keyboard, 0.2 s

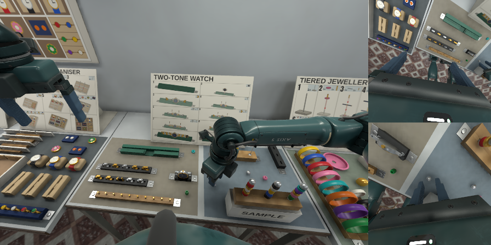R 104 443 243, 1 100 1, 73 -1 69, 29. L -300 201 257, 0 100 1, 99 0 11, 110. Base. Camera 490, 0 64 77, 100 0 0

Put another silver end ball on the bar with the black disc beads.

R> f18 s1 j1
